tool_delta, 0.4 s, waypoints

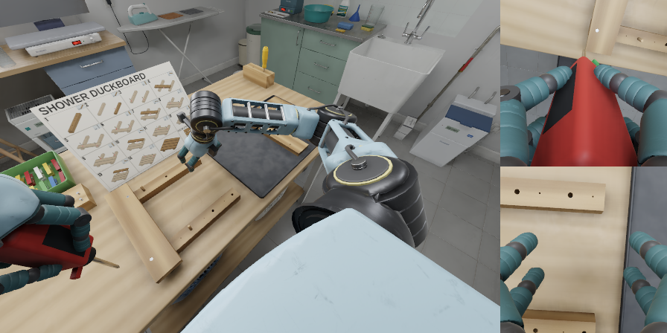R -160 433 385, -31 91 27, 65 0 76, 78, tips 19 -47 131, 19 47 131, -19 47 131, -19 -47 131. L -250 253 64, 0 100 0, 55 0 84, 16, tips 20 16 129, 19 -17 129, -19 -16 129, -19 18 130. Base. Head -46 52. Camera 553, 0 78 62, 100 0 0

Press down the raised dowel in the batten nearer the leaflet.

R575401544501501498501t500501500i500500500m500500500r500500500 L499498500500500500486t498470482i500544469m500545459r500455468 B500500500 E501500
